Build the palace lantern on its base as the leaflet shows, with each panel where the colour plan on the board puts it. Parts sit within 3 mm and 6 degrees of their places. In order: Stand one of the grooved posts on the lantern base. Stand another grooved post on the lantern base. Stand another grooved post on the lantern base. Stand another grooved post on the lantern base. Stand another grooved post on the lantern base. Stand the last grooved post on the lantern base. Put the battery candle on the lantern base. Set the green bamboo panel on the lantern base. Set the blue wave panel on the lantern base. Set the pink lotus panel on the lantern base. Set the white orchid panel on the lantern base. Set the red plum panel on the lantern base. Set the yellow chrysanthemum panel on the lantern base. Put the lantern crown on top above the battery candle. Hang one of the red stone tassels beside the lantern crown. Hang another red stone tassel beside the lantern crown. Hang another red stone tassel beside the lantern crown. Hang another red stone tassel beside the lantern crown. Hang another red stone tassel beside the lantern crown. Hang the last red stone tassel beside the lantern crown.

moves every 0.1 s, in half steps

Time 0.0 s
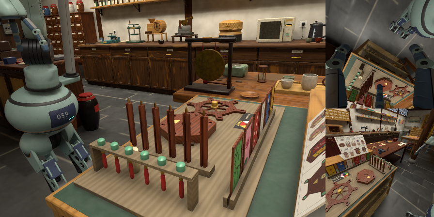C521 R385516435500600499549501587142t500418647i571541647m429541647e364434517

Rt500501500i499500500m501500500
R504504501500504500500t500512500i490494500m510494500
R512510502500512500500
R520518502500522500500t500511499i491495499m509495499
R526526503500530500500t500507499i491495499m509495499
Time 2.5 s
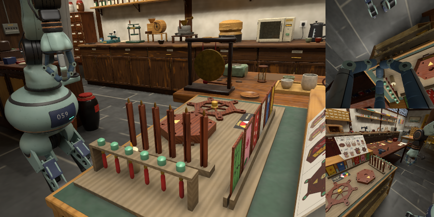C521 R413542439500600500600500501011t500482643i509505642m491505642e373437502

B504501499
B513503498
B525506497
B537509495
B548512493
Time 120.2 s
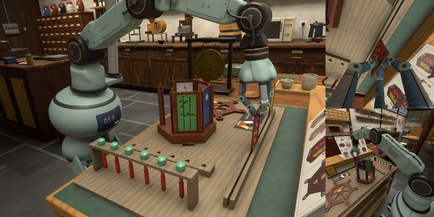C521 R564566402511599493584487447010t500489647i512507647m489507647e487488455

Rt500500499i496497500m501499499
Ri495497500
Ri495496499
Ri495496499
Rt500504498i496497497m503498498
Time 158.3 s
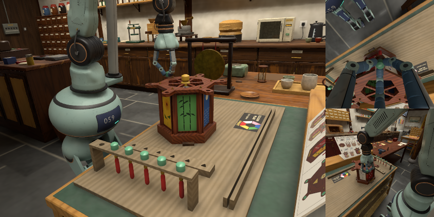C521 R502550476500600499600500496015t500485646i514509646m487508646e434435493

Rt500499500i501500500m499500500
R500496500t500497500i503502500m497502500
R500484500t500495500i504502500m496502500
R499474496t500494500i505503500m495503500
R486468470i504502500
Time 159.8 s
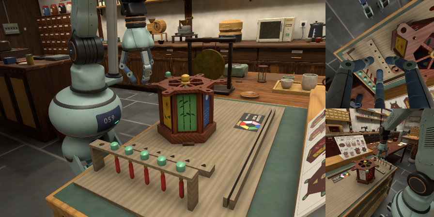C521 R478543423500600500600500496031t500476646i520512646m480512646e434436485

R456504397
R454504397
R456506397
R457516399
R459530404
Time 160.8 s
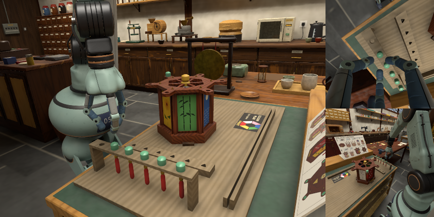C521 R462564384500600499600500496031t500476646i520512646m480512646e441451453

R502576500
R500558500
R500538500
R500518500
hold
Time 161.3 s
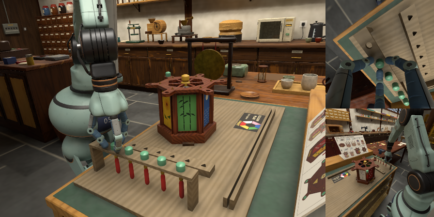C521 R462576384500600499600500496031t500476646i520512646m480512646e443456447

hold
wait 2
Rt500511500i490494500m510494500
hold
Rt500504500i498498499m503498499
Rt500504498i493496496m506496496
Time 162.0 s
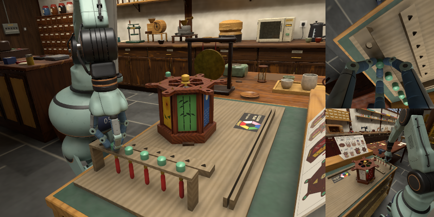C521 R462576384500600499600500496019t500483647i515509647m485509647e443456447

Rt500509494i486492491m513492491
Rt500515492i481489489m518490489
R500494500t500514493
R500482500
R500462500
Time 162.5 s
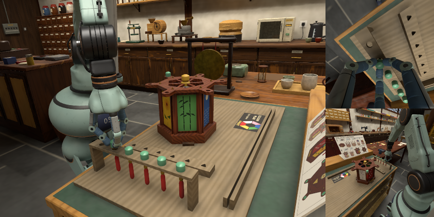C521 R462573384500600499600500496016t500484645i513508646m486507645e443455448

R500436500
R500414500
R500400500
R507396507
R518400520
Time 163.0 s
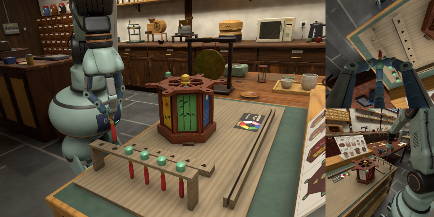C521 R463548385500600498600500496015t500484645i513508646m486507645e439447458

R533410539
R547426559
R555440571
R558448573
R562452576502500498500
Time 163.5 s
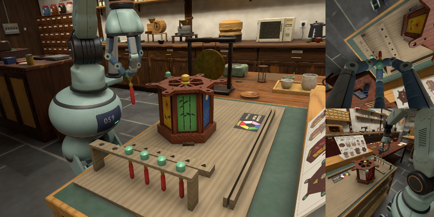C521 R476530402500600498600500496015t500484645i513508646m486507645e437440474

R562454576
R563456578
R565464581
R567476581
R567490583
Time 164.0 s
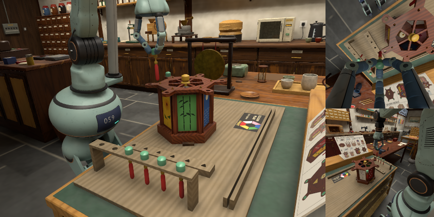C521 R494521424500600498600500495015t500484645i513508646m486507645e435437485

R569498584
R569502584i484489490m517492491
R568502586
R568502586
R570502586
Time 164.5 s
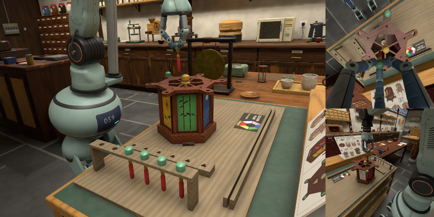C521 R512521448500600498600500495015t500484645i514508646m486508645e438437489

R571502584
R571502584
R570502586
R563504578
R552506564
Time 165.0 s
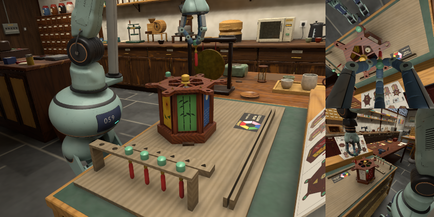C521 R529521470500600499600500495015t500484645i514508646m486508645e446439490

R536516544
R520530522
R509536508
R502534502
R498524500
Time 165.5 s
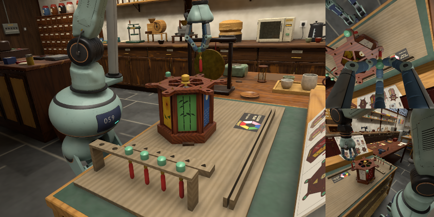C521 R533529474501600499600499495015t500484645i514508646m486508645e451441490

hold
hold
R500500500
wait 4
R502506500502500502500
R502514500503500507500
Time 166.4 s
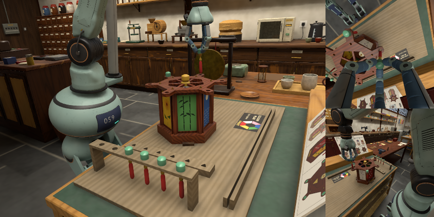C521 R533530474500600500600500495015t500484645i514508646m486508645e452441490

R502522500
R500530500
R498546500
R498560500
R500562500
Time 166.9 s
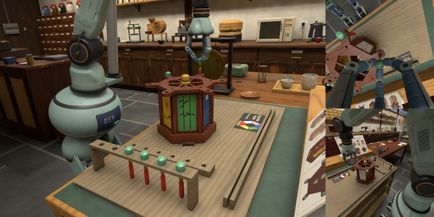C521 R533540474498600501600502496015t500484645i514508646m486508645e457443489

R500556502
R500542502
R500526500
hold
R500502500
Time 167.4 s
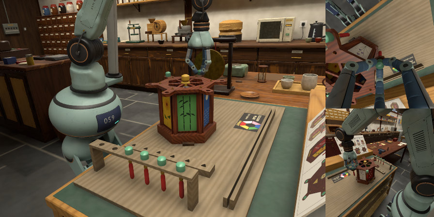C521 R533550474498600501600502496015t500484645i514508646m486508645e460445488

R500500500
hold
Rt500510495i487491493m512494494
Rt500504498i496497498m504498498
R500498500t500499500i501500500m499500500
R500496500t500497500i503502500m497502500
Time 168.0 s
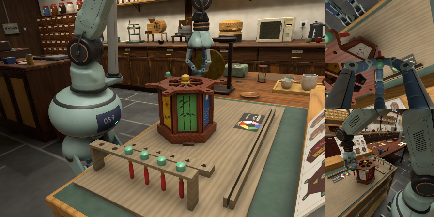C521 R533550474498600501600502496019t500483646i515509646m485508646e460445488

R500494500t500495500i504502500m496502500
R500486500
R498474498
R489460483t500498500i502501500m498501500
R479454465t500498501m498501501
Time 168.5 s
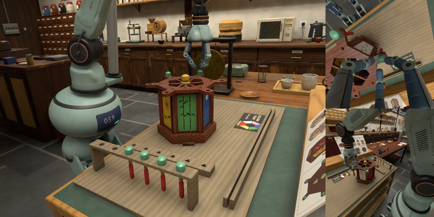C521 R532543472498600501600502496028t500478646i519511646m481510646e457444489

R462466439
R449486420
R441498408i501501500
R440502406498500500500
R441502408
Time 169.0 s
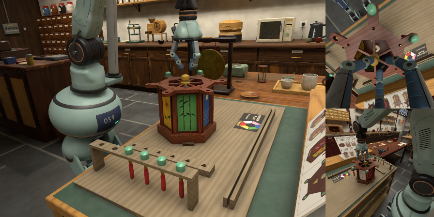C521 R518540449499600501600501496030t500477647i520512646m480511647e449441485

R443502411
R442502406
R442502406
R441502408498500500500
R441502408
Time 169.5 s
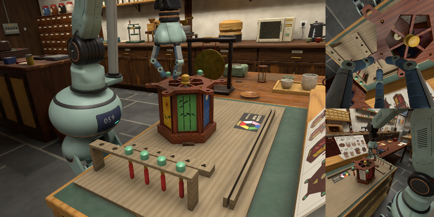C521 R502540424499600500600501496031t500477647i520512646m480511647e445441479

R441502408
R442502406
R443502409498500500500
R441502408
R441506408
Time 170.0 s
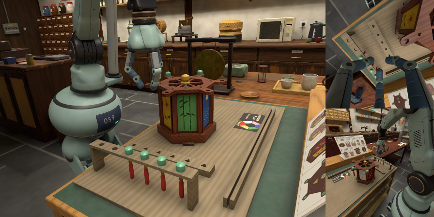C521 R486541399500600500600500496031t500477647i520512646m480511647e444444468

R443510409
R446524413498500500500
R453538423
R463556441
R476572460
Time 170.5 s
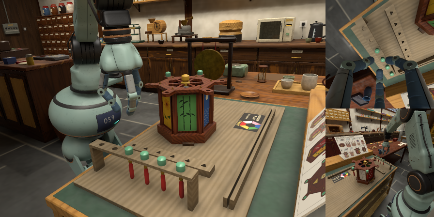C521 R473551379500600500600500496031t500477647i520512646m480511647e444452454

R488584479
R497586493
R500582500
R500574502
R500556502
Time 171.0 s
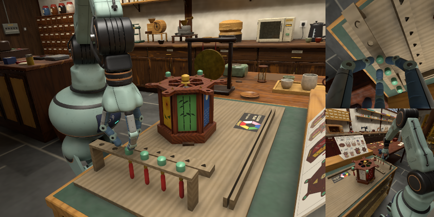C521 R472572377500600500600500496031t500477647i520512646m480511647e447460445

R502536502
R502516500
hold
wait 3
Rt500511500i490494500m510495500
hold
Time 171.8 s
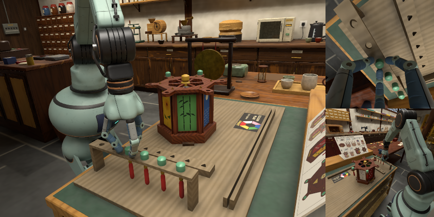C521 R473576377500600499600500496027t500479647i519511646m481511647e448462443

Rt500502499i498499499m503499499
Rt500506497i492495496m509495495
Rt500512494i485491491m516491490
Rt500516492i481489489m519489488
R500494500t500514493m518489489
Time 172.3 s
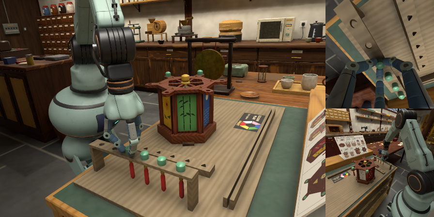C521 R473576377500600499600500496016t500485646i514508646m487508646e448462443

R498484500
R498464500
R500440500
R500418500
R500404500
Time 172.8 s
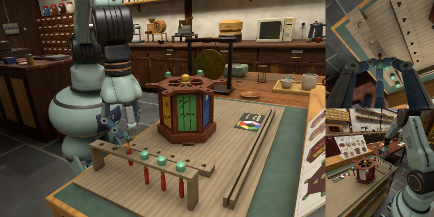C521 R472563377500600499600500496015t500485646i514508646m487507646e446457448

R507400506
R517400516
R534414532
R555434548
R568452559
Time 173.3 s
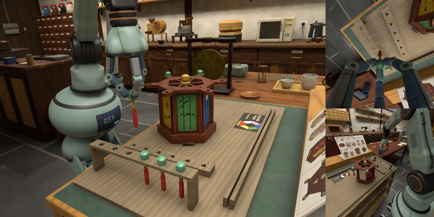C521 R480539384500600499600500496015t500485646i514508646m487507646e444449459

R573460564
R574464566
R574466568
R576468569
R574472566
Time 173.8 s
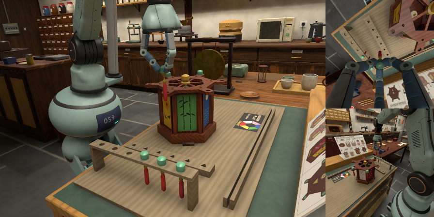C521 R499529402500600499600500496015t500485646i514508646m487507646e447445469

R578478567
R578488569m518491490
R578496569
R580500569
R579500571
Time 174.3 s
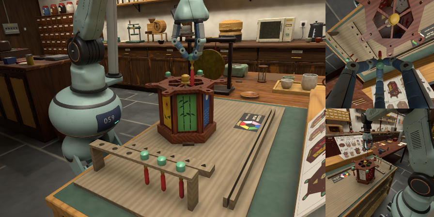C521 R521526421500600499600500496015t500485646i514508646m487508646e454446474

R579500571
R577500571
R578500569
R571502564
R562504556
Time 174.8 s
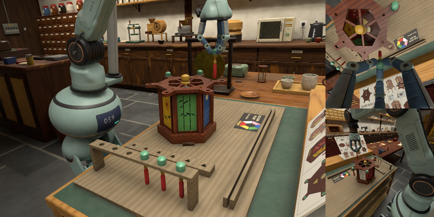C521 R541526440500600499600500496015t500485646i514508646m487508646e464450478

R543508539
R524516521
R511514508
R502508502
R500502500
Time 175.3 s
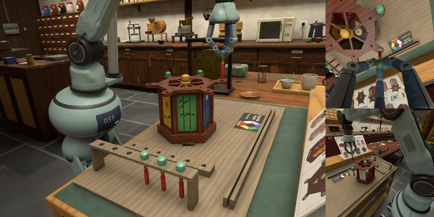C521 R548529446500600499600500496015t500485646i514508646m487508646e468453479

hold
hold
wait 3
R500508500502500500500i481490489m517490490
R500516500
R498524500502500500500
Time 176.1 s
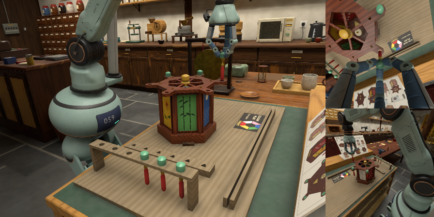C521 R548531446500600500600500496015t500485646i514508646m487508646e469453478

R498530500
R500546500
R500560500
R500564502
R500554500
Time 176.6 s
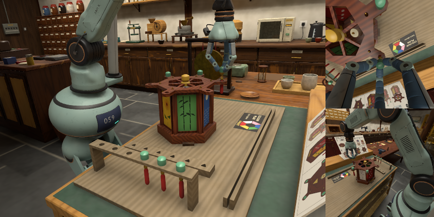C521 R548544446500600501600500496015t500485646i514508646m487508646e471456477

R500538500
R498524500
R500512500
R500504500
hold
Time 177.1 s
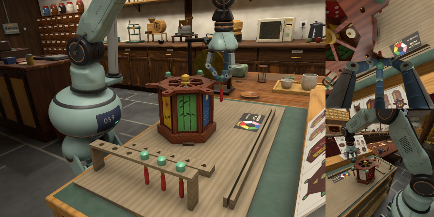C521 R548550446500600501600500496015t500485646i514508646m487508646e473457476

hold
R500498500t500507497i490495495m509495496
Rt500501500i499500500m501500500
R500496500t500498500i502501500m498501500
R500494500t500496500i504502500m497502500
R500484500t500494499i505503499m495503499
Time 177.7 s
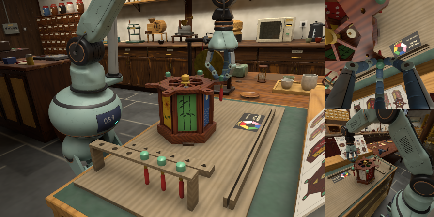C521 R548549446500600501600500496020t500483646i516510646m484509647e472457477

R496474497t500494500i505503500m495503500
R478468477i503501500
R459470451i501500501
R441480431
R431494420
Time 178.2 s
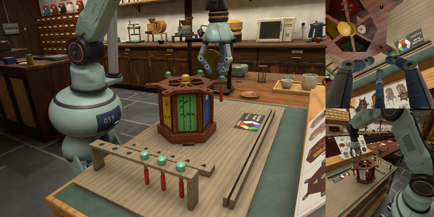C521 R540542437500600501600500496031t500477646i521512647m480512646e466453474

R428500416
R428502416
R428502416
R426502415498500502500
R426502415
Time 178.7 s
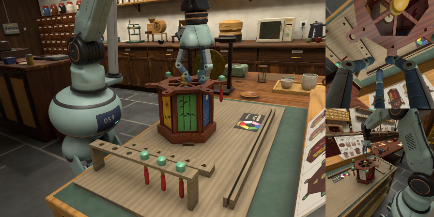C521 R520543414500600501600500496031t500477646i520512647m480512646e458451467

R427502418
R428502416
R428502416498500500500
R428504416
R427506418
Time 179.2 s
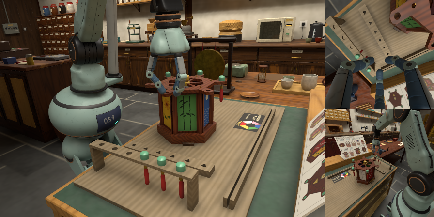C521 R500543391501600500600499496031t500477646i520512647m480512646e453453458

R429516418
R435526421
R446546436498500502500
R459564453
R477578475
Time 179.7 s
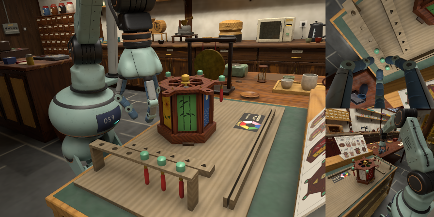C521 R484553372500600500600500496031t500477646i520512647m480512646e450460446

R490586490
R498584498
R500576500
R500558502
R500536502
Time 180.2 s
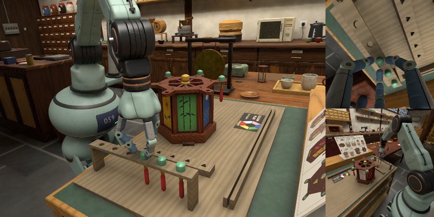C521 R483574370500600500600500496031t500477646i520512647m480512646e452468439

R500516500
hold
R500500500
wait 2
Rt500511500i490494500m510494500
Rt500503499i495497498m504497498
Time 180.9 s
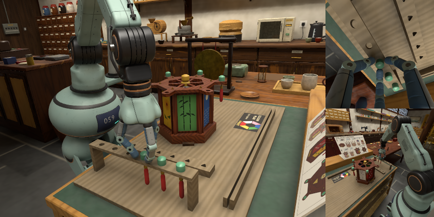C521 R483576371500600499600500496022t500482646i517510647m483510647e452468439

Rt500503501i496498500m503498500
Rt500501500i498499499m502499499
Rt500508498i491495496m509495497
Rt500513494i484491491m516491492
Rt500515492i481489488m519489489
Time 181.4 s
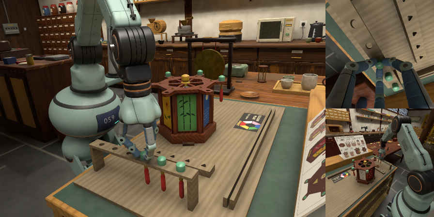C521 R483576371500600499600500496016t500484646i513508646m486508646e452468439

Ri482490489m518490489
R500494500
R500484500i483489490
R500464500t500513494
R500442500
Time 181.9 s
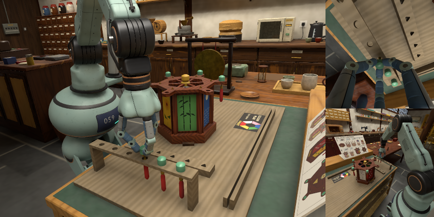C521 R483570371500600499600500496015t500485646i513508646m486507646e452467440

R500420500
R500406500
R500400508
R501402523
R502414547
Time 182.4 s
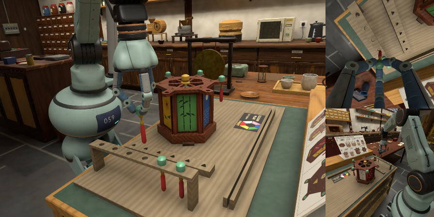C521 R483545374500600499600500496015t500484646i513508646m486507646e448457448

R502436572
R502452590i484489490m519492489
R503464597
R502468600
R501470602
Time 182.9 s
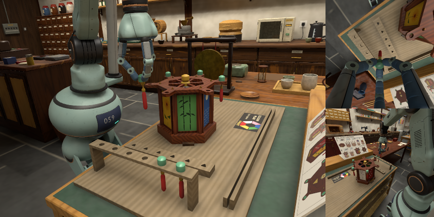C521 R483533399500600498600500496015t500484646i513507646m486507646e442443468

R504470601
R504470599
R503474603
R501480602
R501488602
